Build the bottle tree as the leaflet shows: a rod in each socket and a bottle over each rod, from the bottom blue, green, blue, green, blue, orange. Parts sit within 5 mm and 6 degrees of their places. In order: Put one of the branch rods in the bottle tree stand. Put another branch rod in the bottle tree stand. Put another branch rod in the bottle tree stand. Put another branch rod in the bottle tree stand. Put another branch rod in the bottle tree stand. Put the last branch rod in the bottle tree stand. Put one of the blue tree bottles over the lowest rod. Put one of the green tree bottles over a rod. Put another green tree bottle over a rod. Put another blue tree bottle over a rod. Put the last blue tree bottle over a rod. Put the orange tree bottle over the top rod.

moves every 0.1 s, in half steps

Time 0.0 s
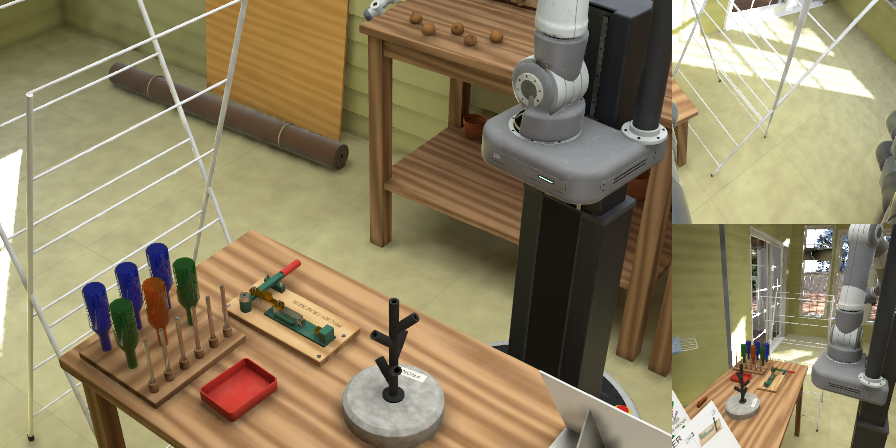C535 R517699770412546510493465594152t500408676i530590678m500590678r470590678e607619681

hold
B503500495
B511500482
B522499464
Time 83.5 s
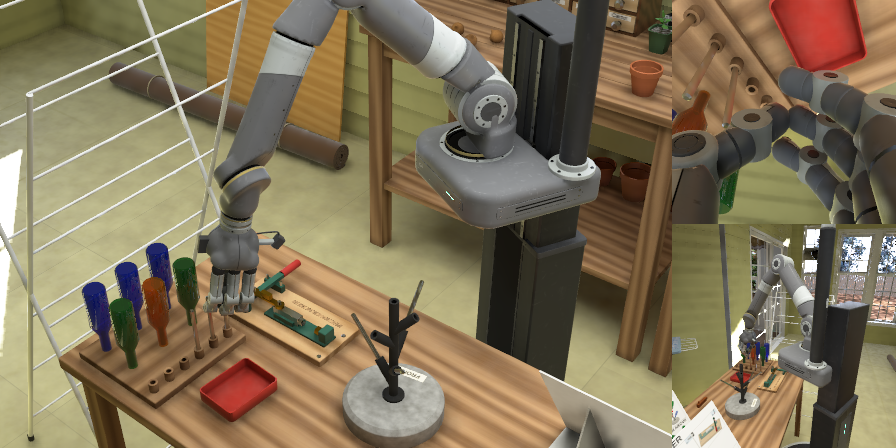C535 R439794607478597491530498405000t500492674i530505677m500512678r470503676e501647646

R461506524491498509500t500484502i500516502m500511501r500519502
R454508530491498511500t500484501i500516501m500511500r500518501
R453508527490498513500t500488501
R453508527489500515500
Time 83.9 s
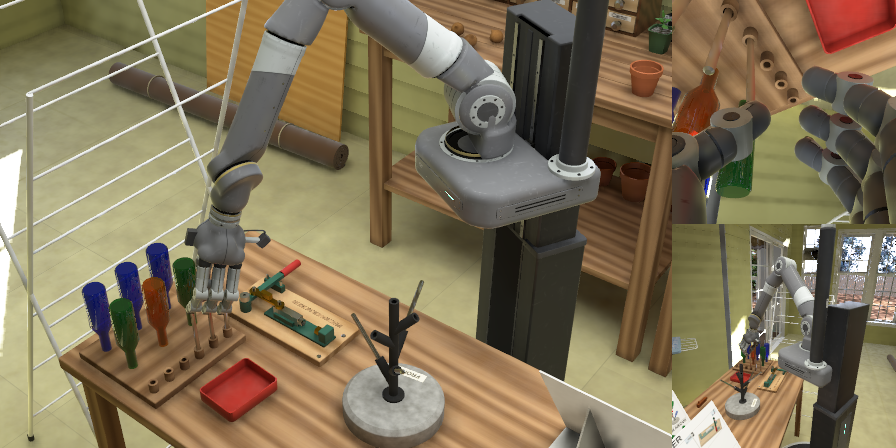C535 R429796613470594484531494405022t500477676i530522678m500522678r470522678e498649652

R457508527490500513500
R465506524491498511500
R478504514
R491502505
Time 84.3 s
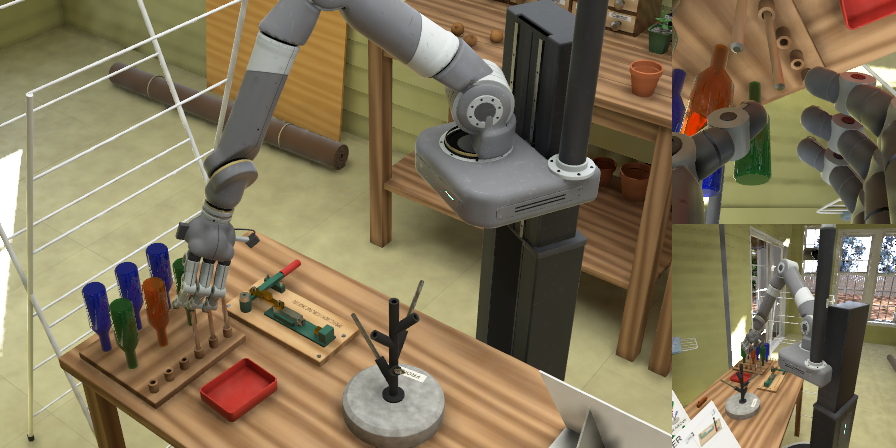C535 R422797617465591479533491406025t500475676i530523678m500523678r470523678e495652657

hold
hold
R502526501499500502500
R502552501
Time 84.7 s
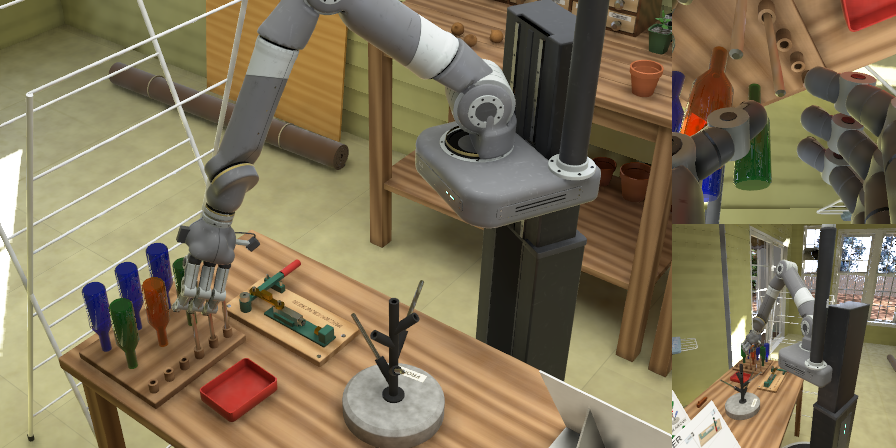C535 R423801617464591479533491406025t500475676i530523678m500523678r470523678e494653656

R499564502
R498562504
R501556507
R502548505
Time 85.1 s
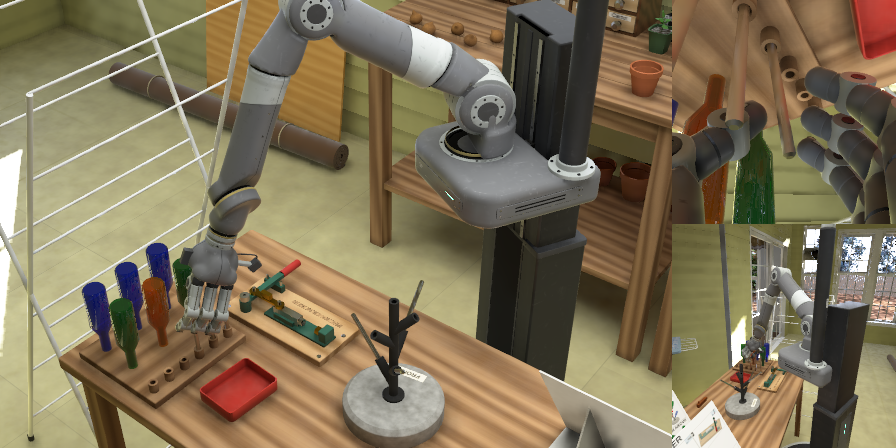C535 R422814618464591479533491406025t500475676i530523678m500523678r470523678e488662650

R501528503
R500508500
hold
hold
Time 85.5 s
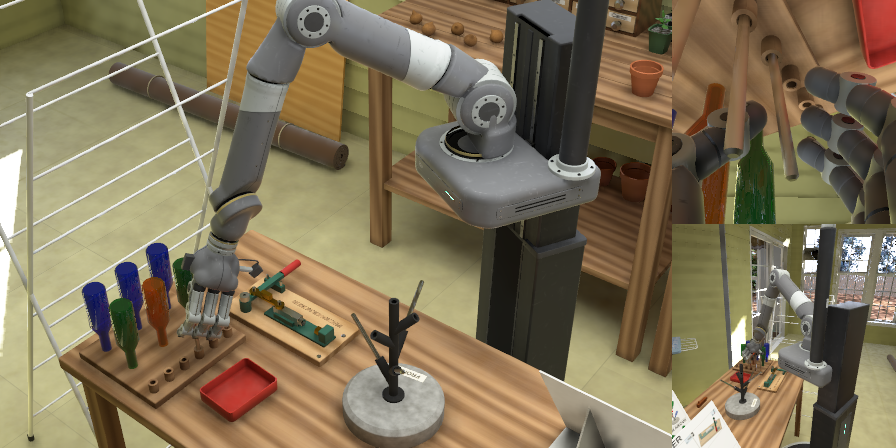C535 R422817618464591479533491406025t500475676i530523678m500523678r470523678e486664649

Rt500505500i500496500m500497500r500496500
Ri500495500m500496500r500495500
Rt500505500
Rt500505500i500495500m500496500r500495500
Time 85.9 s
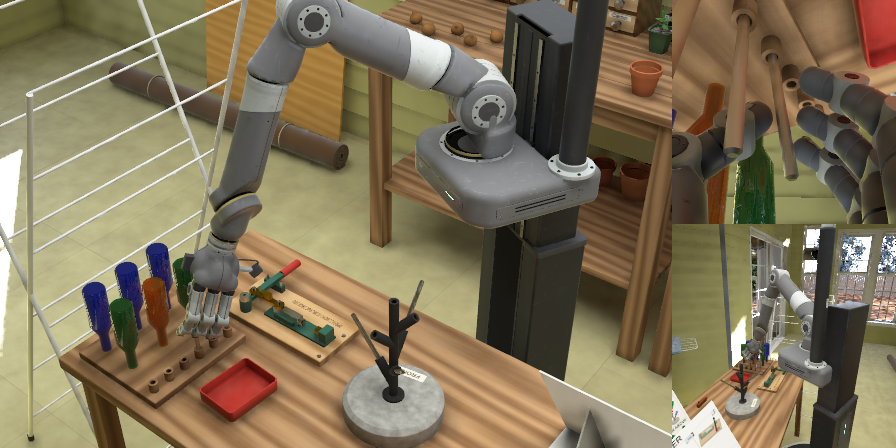C535 R422817618464591479533491406017t500480676i530519678m500520678r470518678e486664648

Rt500505500i500495500m500496500r500495500
Rt500505500i500495500m500496500r500495500
Rt500505500i500495500m500496500r500495500
Rt500505500i500495500m500496500r500495500
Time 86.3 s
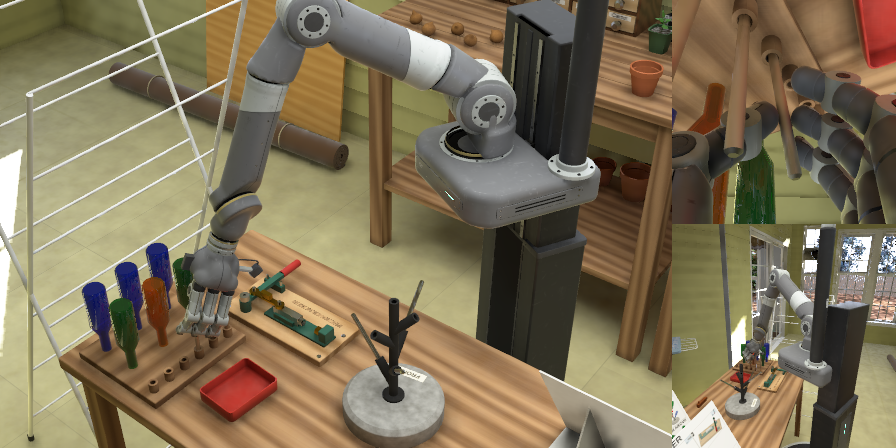C535 R422817618464591479533491406008t500484676i530513678m500515678r470513678e486664648

Rt500500499i500495500m500496500r500495500
R501500498i500495500m500499500r500495500
Rt500504499i500500499r500500499
Rt500509497i500499499m500498499r500499499
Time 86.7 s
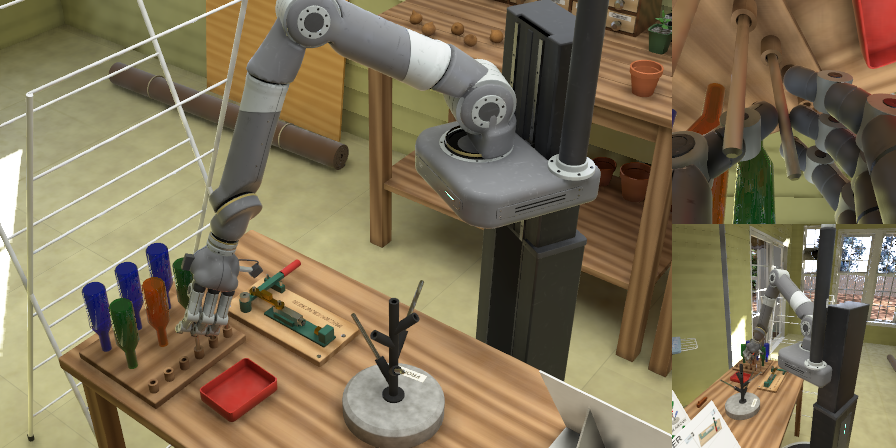C535 R422817617464591479533491406007t500484676i530509678m500514678r470509678e486664648

Rt500512496i500498498m500496498r500498498
Rm500495498
hold
Rm500494498
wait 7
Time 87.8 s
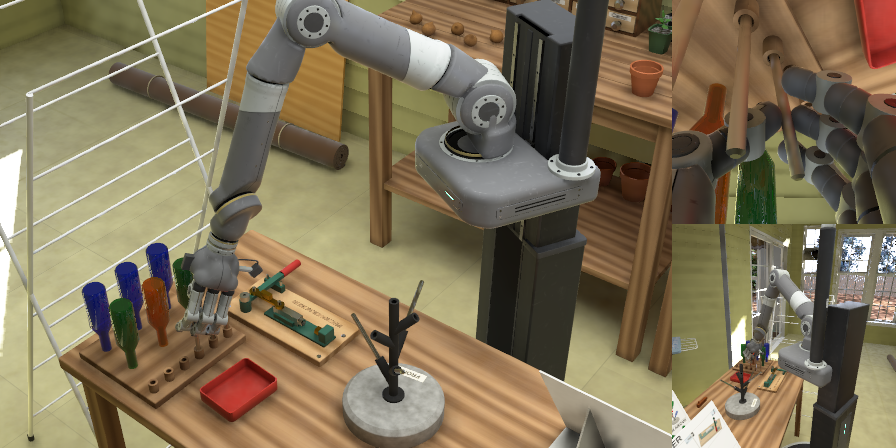C535 R422817618464591479533491406004t500487676i530507676m500514678r470507676e486664648

R502498501497500501500
R500498504496500500500
R500498509494500499500
R500498511
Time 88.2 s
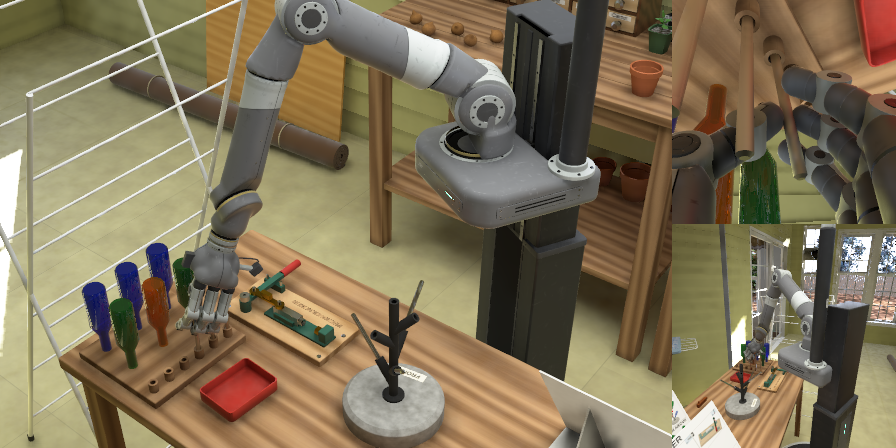C535 R422817619464590476532488406004t500488675i530507676m500515678r470507676e486665652

R499500506497500501500t500507497i500499500m500492497
hold
R502500501
hold
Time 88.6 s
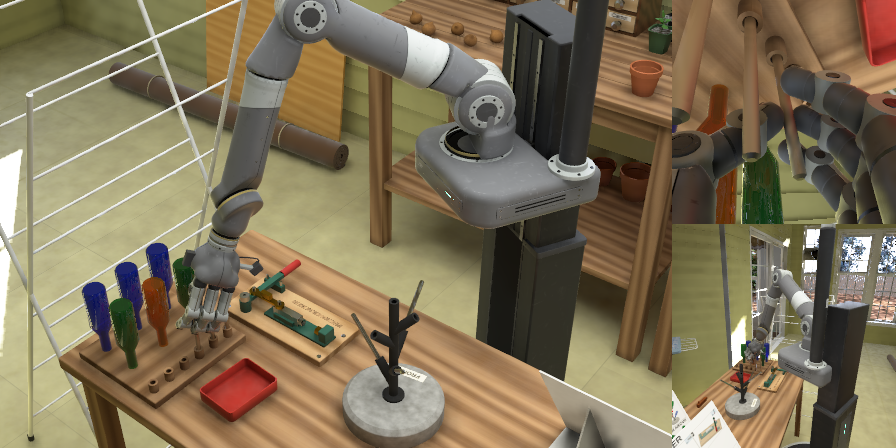C535 R422817620463590476533488406004t500488675i530506676m500515678r470507676e485665654

hold
hold
R500484500
R500468500
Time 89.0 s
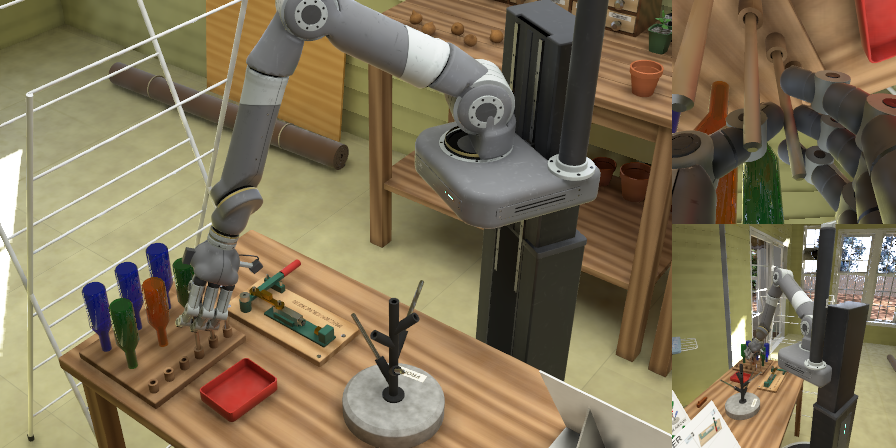C535 R422814619463590475533488406004t500488675i530506676m500515678r470507676e486664654

R502458501
R503456499501500498500
R511446490503502493500
R524432480508506488500
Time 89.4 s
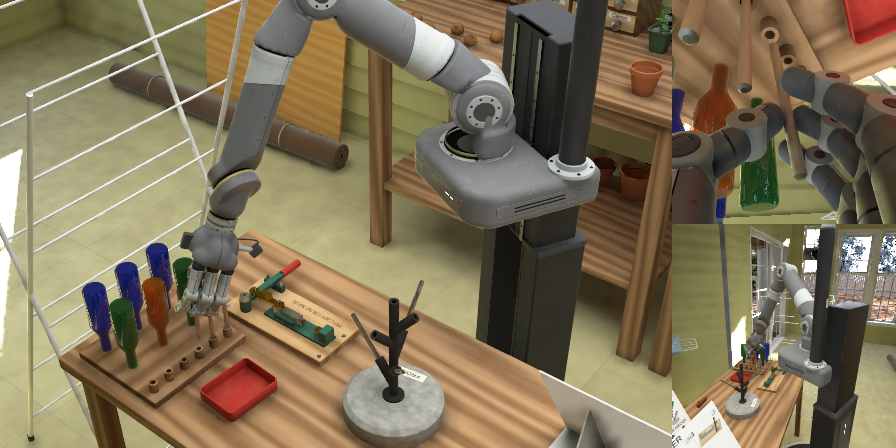C535 R424803618466591478531488406004t500488675i530506676m500515678r470507676e491656658

R535420472511510485500
R543412462513512482500
R547410459514512478500
R549412458514514478500
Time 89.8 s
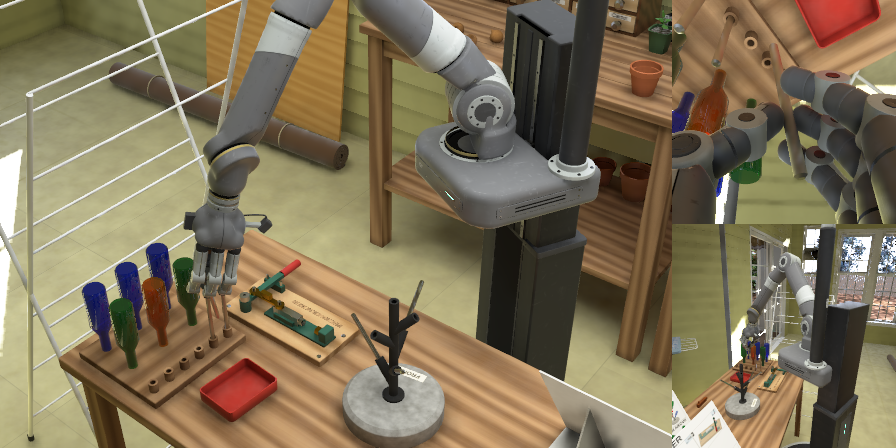C535 R434784611477597489521494402004t500488675i530506676m500515678r470507676e502645656

R555420455514514478500
R562430449515514476500
R569442443516514474500
R575456439516514474500
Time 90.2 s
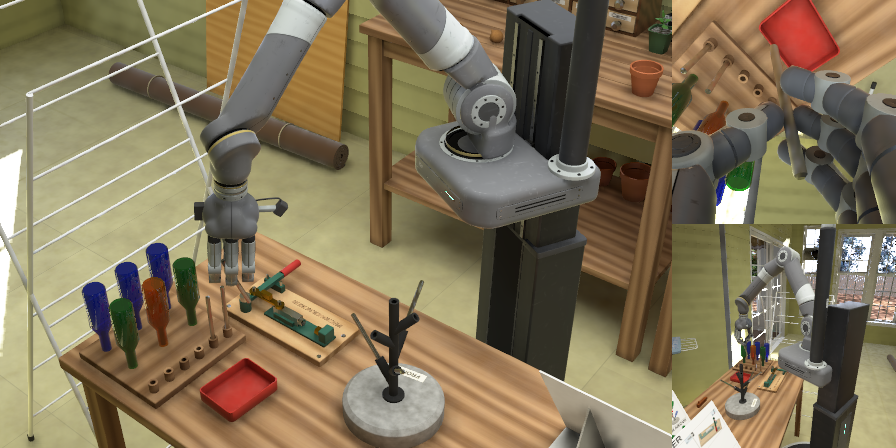C535 R448770600493600501510502401004t500488675i530506676m500515678r470506676e510639650

R581470436515514476500
R585484433514514478500
R585494433514514478500t500506498m500491496
R584500435514512478500
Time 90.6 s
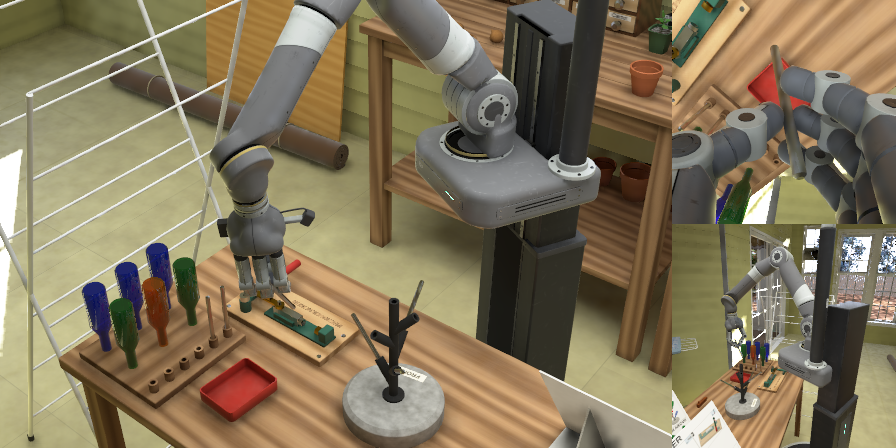C535 R467766586510599512500512401004t500488675i530506676m500515678r470507676e512640640

R584500435514512478500
R586500435514512478500
R585502437513512480500
R580506444513512482500
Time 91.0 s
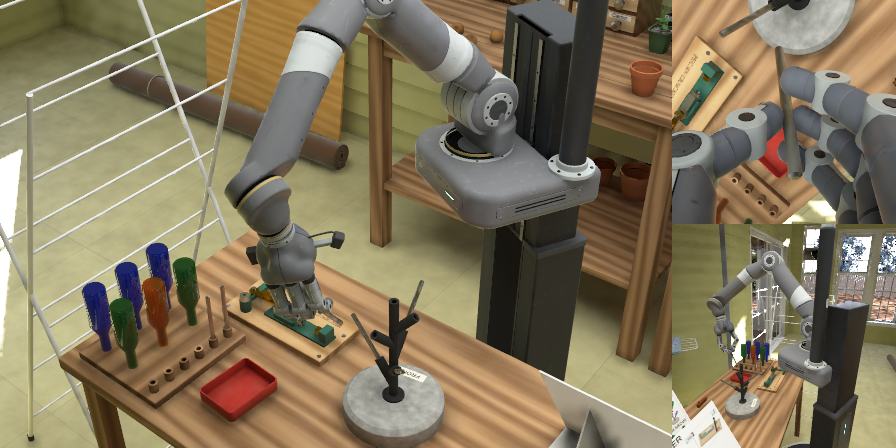C535 R486767572526594520494523403004t500488675i530506676m500515678r470507676e511645629

R564516469508508486500
R544524495
R522516505
hold
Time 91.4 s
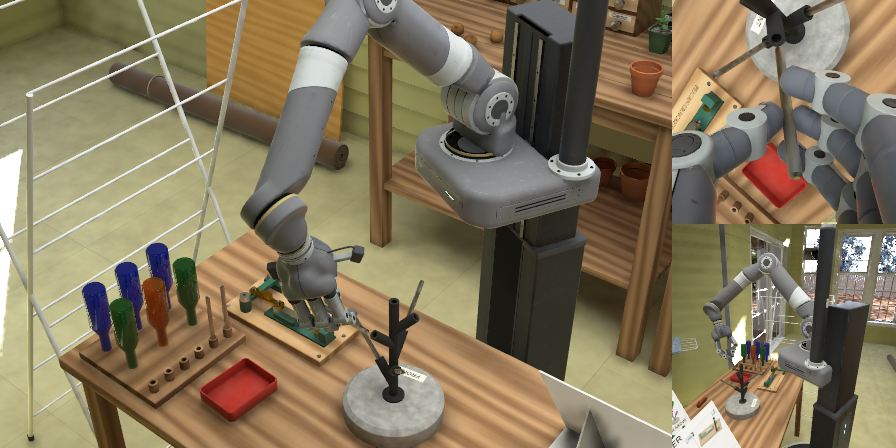C535 R494770570531593522493525404004t500488675i530506676m500515678r470507676e510648625

R498500499
hold
hold
hold
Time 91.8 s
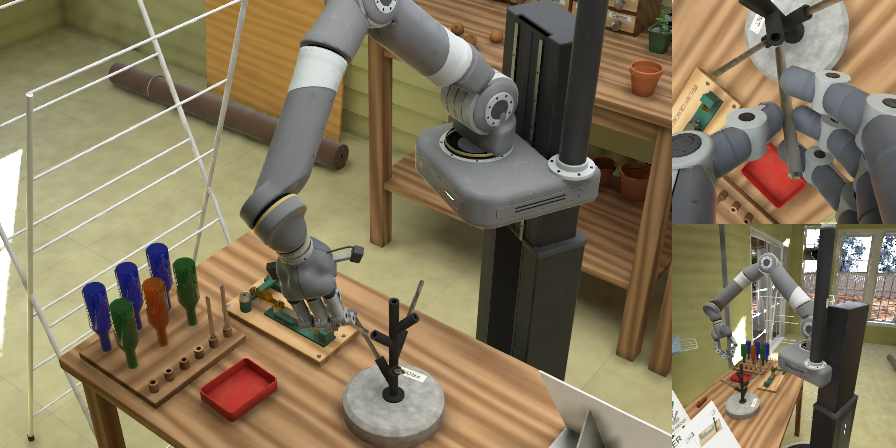C535 R494770570531593522493525404004t500488675i530506676m500515678r470507676e510648625

R502502501
R505504502
R508506506
R508506506
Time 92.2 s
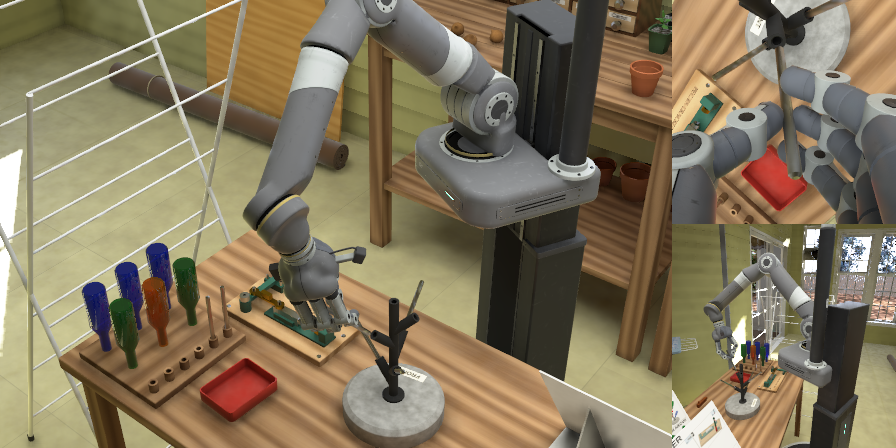C535 R495771570531593522493525404004t500488675i530506676m500515678r470507676e510648625

R508506506
R507506503
R507506503
R509506504
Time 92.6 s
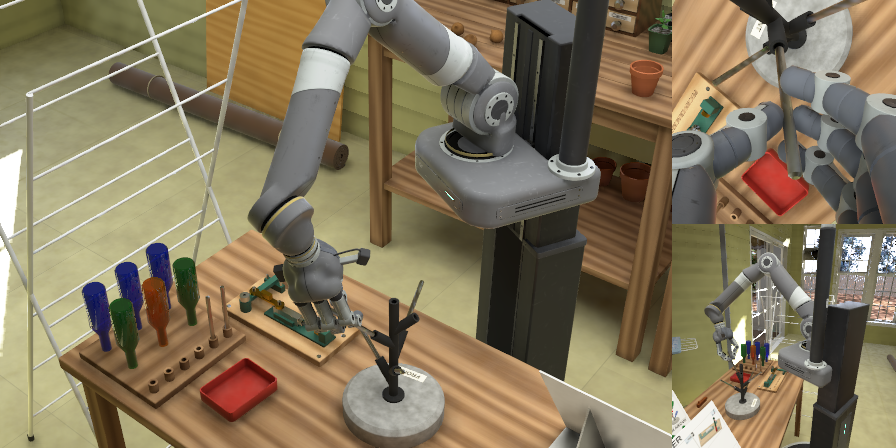C535 R497773571531593522493525404004t500488675i530506676m500515678r470507676e510647625

R507506503
R505508502501500498500
R505510502502500496500
R504510502502498496500
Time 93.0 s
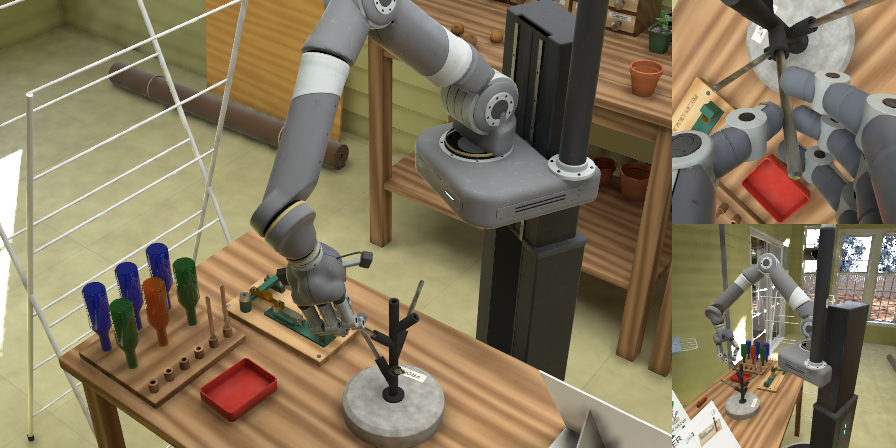C535 R498775572532592523493526404004t500488675i530506676m500515678r470507676e510648625

R506510501503498497500
R506510501
R506508501501500498500
R507506503
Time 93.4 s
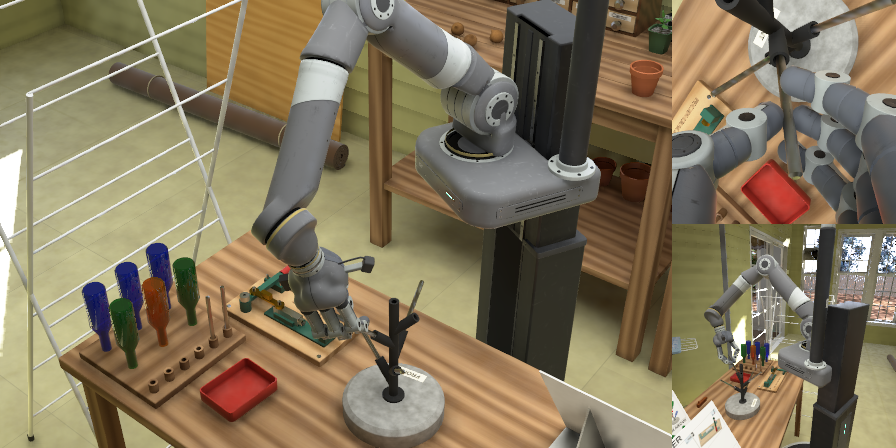C535 R500777572534591524494528404004t500488675i530506676m500515678r470507676e509650623

R506506505
R507508503
R507508503
R507506503
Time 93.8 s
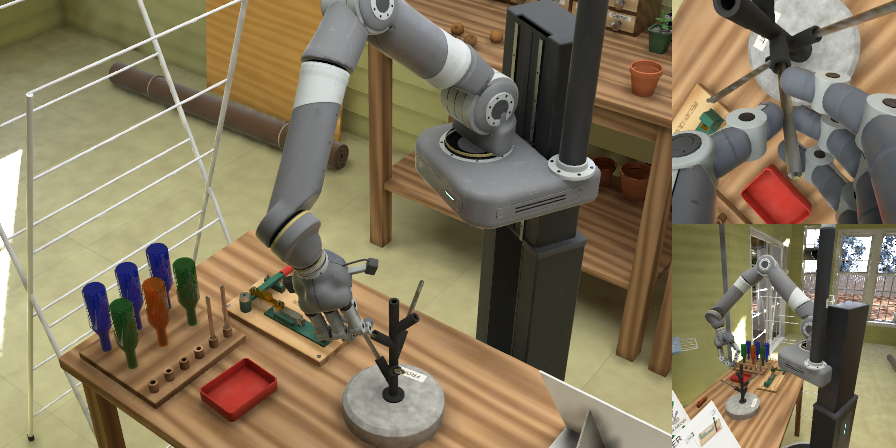C535 R501779573534591524494528404004t500488675i530506676m500515678r470507676e509650623

R507506503
R507508503
R507508503
hold
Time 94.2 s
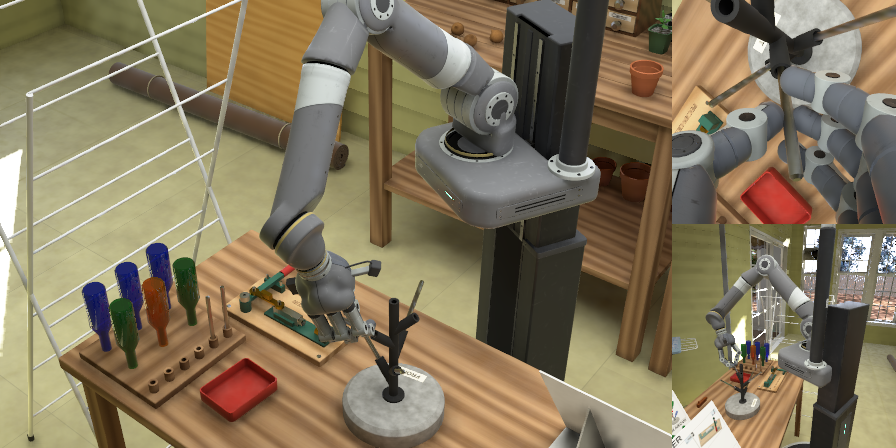C535 R502780573533591524494527404003t500489675i530506676m500515678r470507676e509650623

hold
Rt500505498r500499500
Rt500502499m500495499
R502500501t500499500m500500501r500501500
Rt500498500i500502500m500502500r500502500
Rt500497500i500504500m500503499r500504500
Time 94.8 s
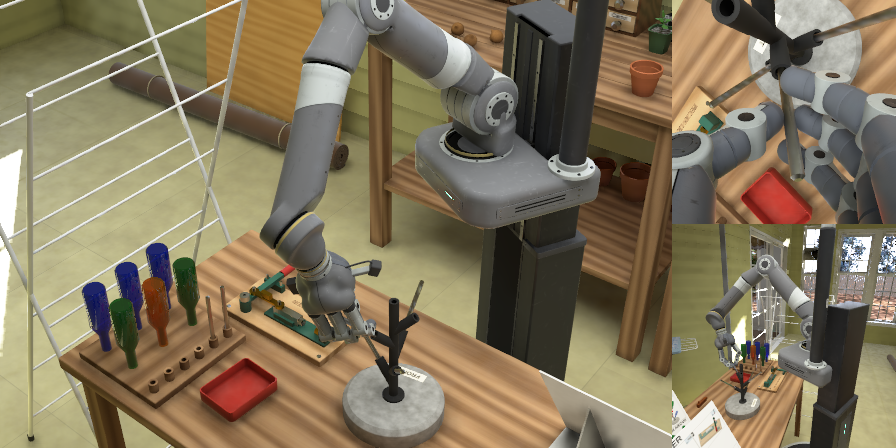C535 R503780573534591524494527404006t500488675i530506676m500517679r470507676e509650623

Rt500496500i500505500m500504499r500505500
Rt500490500i500511501m500509500r500511501
Rt500486500i500516501m500511500r500516501
Ri500514501m500507500r500514501
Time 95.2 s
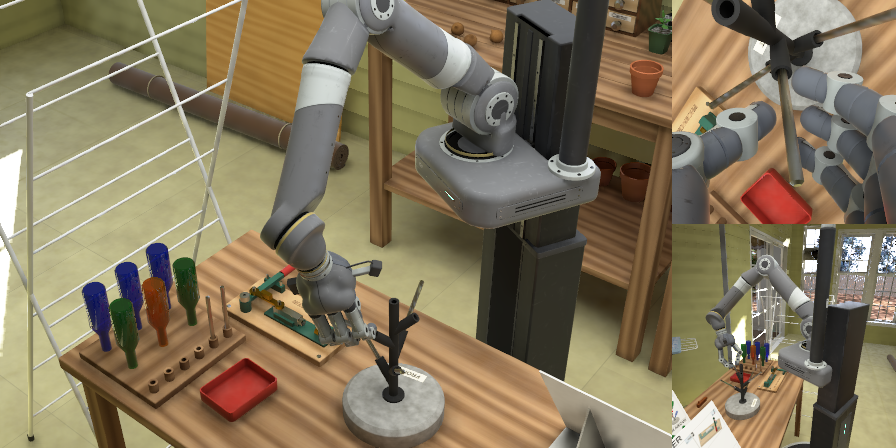C535 R503780573534591524494528404022t500480675i530517677m500525678r470517677e509650623

Ri500510501m500502500r500509501
R486486496
R470468489t500501501i500500501r500500501
R453456483499502502500t500501500i500501500m500501500r500501500
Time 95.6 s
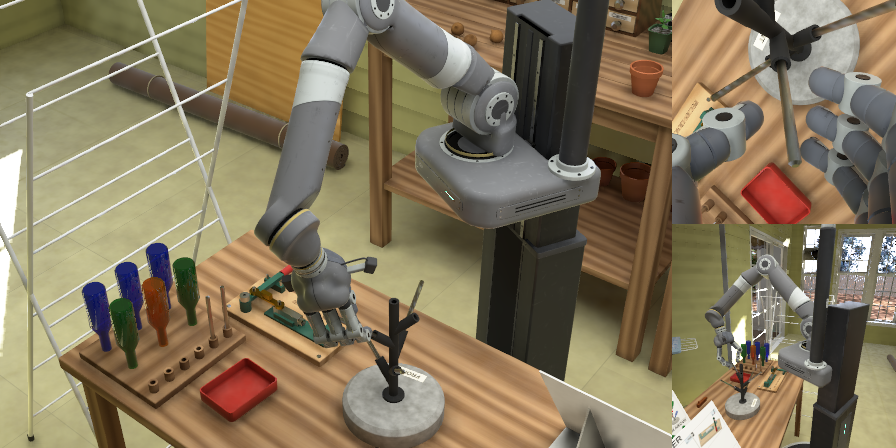C535 R500777572534591524494527404031t500472675i530526678m500527678r470525678e509650623

R439452479501504503500t500503499i500498500m500499500r500499500
R423472485503510508500t500502500i500498500m500496500r500498500
R406500495502518514500t500503500i500499500m500499500r500499500
R399518501503522519500t500506498i500497499m500498499r500497499
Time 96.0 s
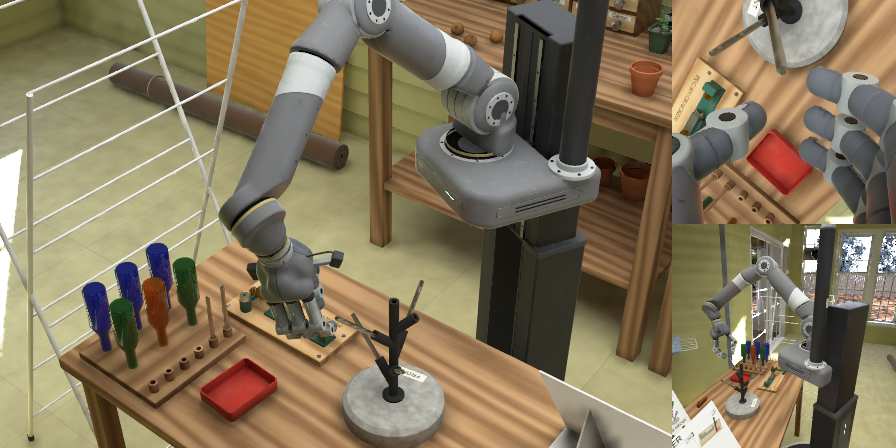C535 R483771569530593522485528405027t500475675i530524678m500525678r470524678e507652623

R395524504502524521500t500499500i500501500m500501500r500501500
R397524504501524522500t500502500i500498500m500498500r500499500
R397524504503524523500t500497502i500502501m500502501r500502501
R397526509503526523500t500502500i500499500m500499500r500499500
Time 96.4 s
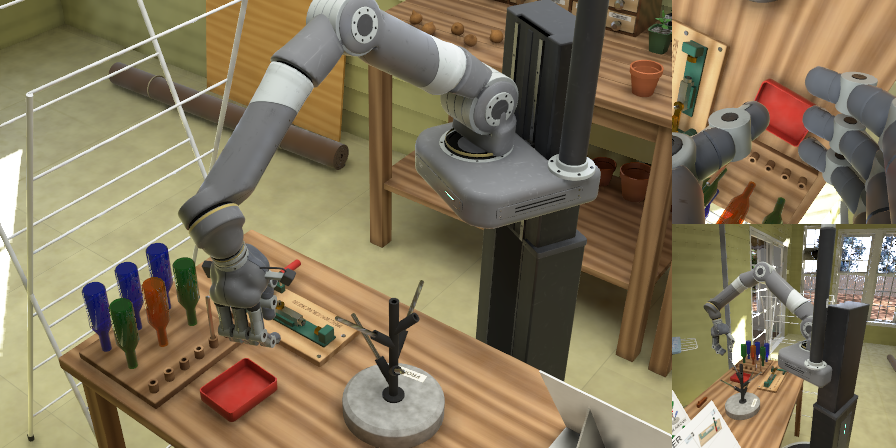C535 R460776570519596520464526411025t500477675i530523678m500525678r470524678e502659621

R400528517503526523500t500498500m500498500r500499500
R410528530502528525500t500499500i500499500m500498500r500499500
R420528543501528527500
R434530558501528527500
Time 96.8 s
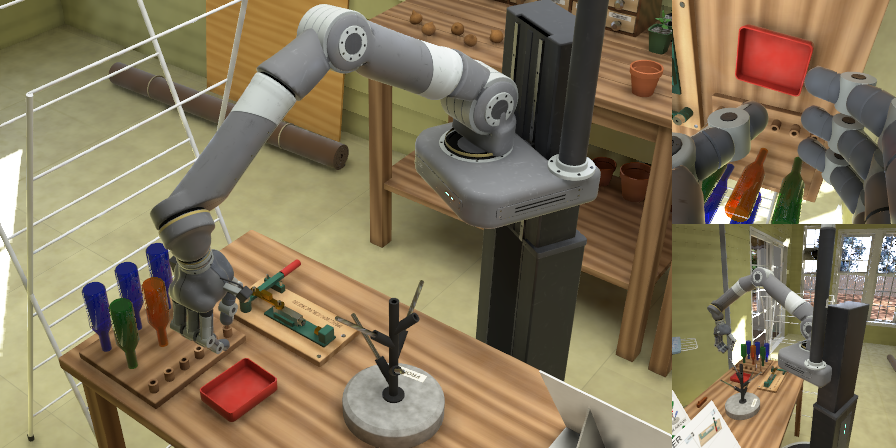C535 R439782576506598520442520421024t500476675i530523678m500523678r470523678e498664620

R448530573502528525500
R463530587502528525500
R477528595502528525500
R488526600503526523500
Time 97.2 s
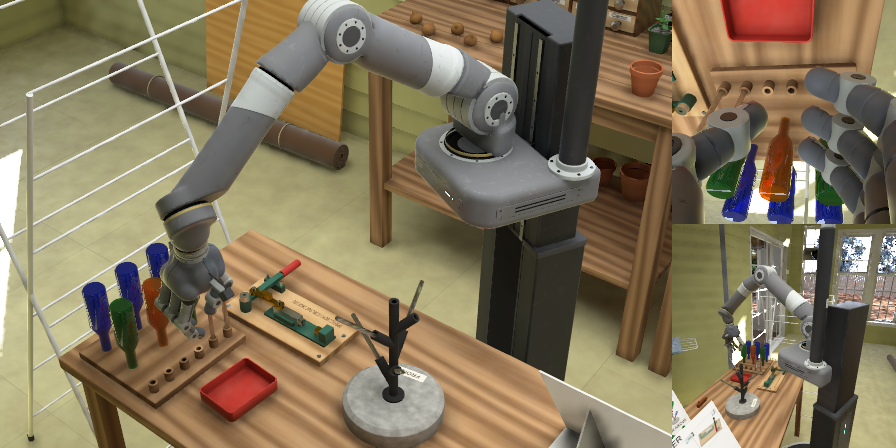C535 R430789594493597522423509436025t500476676i530523678m500523678r470523678e499660624

R496526603502524521500
R497526604502524521500
R498526602502524521500
R498522582503520519500
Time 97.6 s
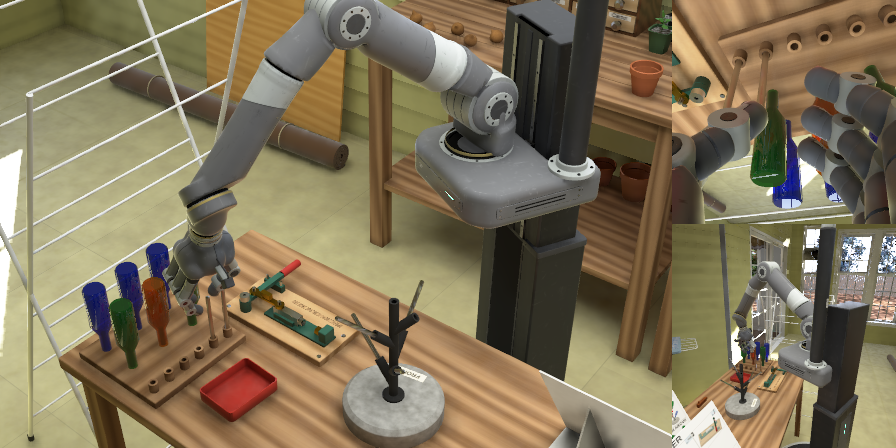C535 R429795617482595525412496452024t500476676i530523678m500523678r470523678e501655627

R499516561503514512500e504496500
R499508537503508508500
hold
hold
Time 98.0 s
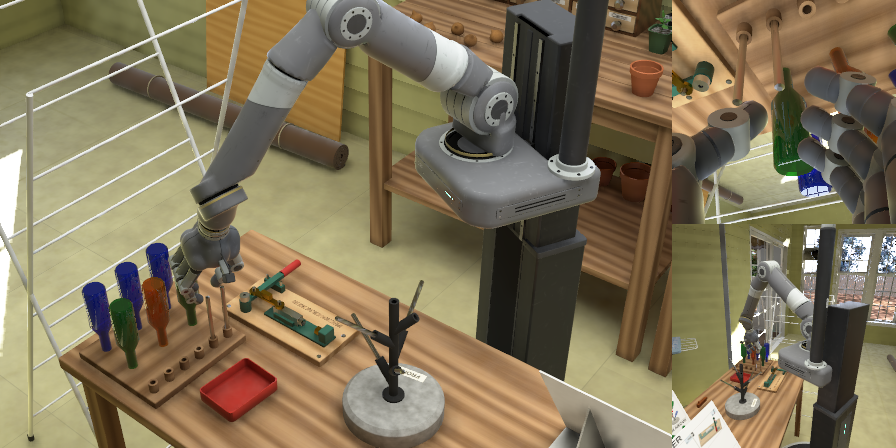C535 R429797626478594528410491458024t500476676i530523678m500523678r470523678e502655626

hold
R500526500
R502552501
R503566499499500497500
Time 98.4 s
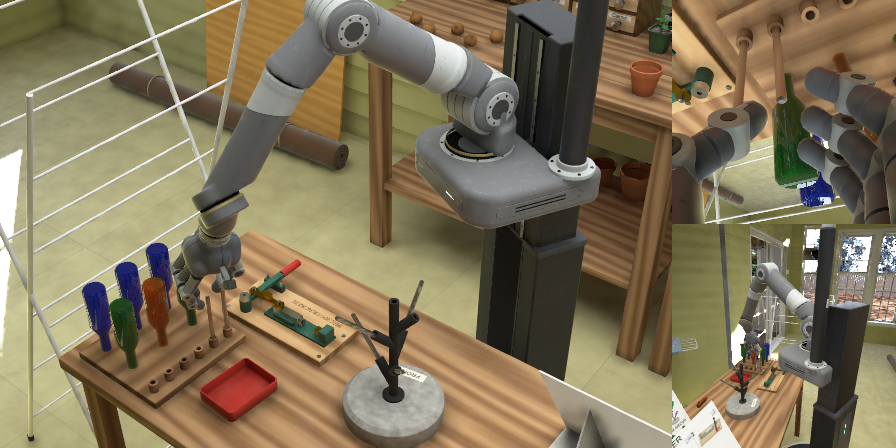C535 R429802626478593528410491458024t500476676i530523678m500523678r470523678e500658624

R501566498t500504500i500496500m500496500r500496500
R500560500
R502548501t500504500i500495500m500495500r500496500
R500526500t500504500i500495500m500495500r500496500
